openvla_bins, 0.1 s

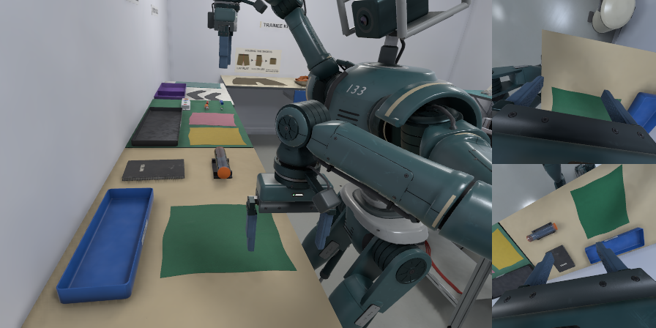R -54 -267 772, -6 91 41, -3 41 -91, 81. L 68 132 505, -6 91 42, -99 -1 -12, 110. Base. Camera 493, 6 -91 -41

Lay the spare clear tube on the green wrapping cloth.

127 136 144 127 144 135 162 128 128 128 128 128 128 255 128 128 128
